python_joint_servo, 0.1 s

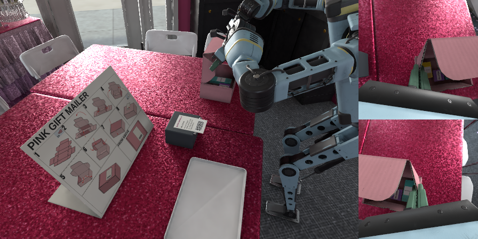R joints 104 39 -82 110 59 -72 47, 560 -112 175, 45 22 -86, 44 -90 0, 2. L joints 94 39 -71 117 51 -86 59, 535 133 175, 49 -12 -86, -23 -97 0, 2. Torso joints 412. Base. Camera 299 1027 669, 31 -69 -66, -91 -41 -1
right.servo_j([1.811, 0.675, -1.430, 1.922, 1.033, -1.264, 0.826])
right.gripper.move(0.002)
left.servo_j([1.638, 0.682, -1.239, 2.046, 0.884, -1.503, 1.029])
left.gripper.move(0.002)
torso.move(0.412)
base.move(0.000, 0.000, 0.000)

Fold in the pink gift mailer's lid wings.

right.servo_j([1.810, 0.590, -1.436, 1.933, 0.921, -1.414, 1.138])
right.gripper.move(0.000)
left.servo_j([1.640, 0.573, -1.246, 2.013, 0.817, -1.670, 1.280])
left.gripper.move(0.000)
